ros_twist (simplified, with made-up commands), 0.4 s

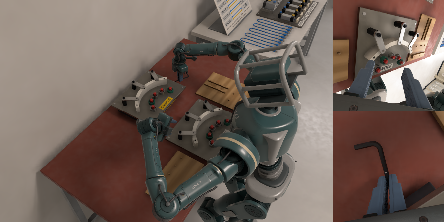R 614 -248 38, -1 1 -100, -89 45 1, 6. L 357 193 204, -1 -71 -71, -1 -71 71, 45. Base. Camera -159 873 1239, 42 -53 -74, -80 -59 -3

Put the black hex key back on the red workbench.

right_twist: {linear: {x: 0.000, y: 0.002, z: -0.079}, angular: {x: -0.01, y: 0.00, z: 0.00}}
right_gripper: {position: 0.000}
left_twist: {linear: {x: 0.000, y: 0.000, z: 0.000}, angular: {x: 0.00, y: 0.00, z: 0.00}}
left_gripper: {position: 0.045}
cmd_vel: {linear: {x: 0.000, y: 0.000}, angular: {z: 0.000}}
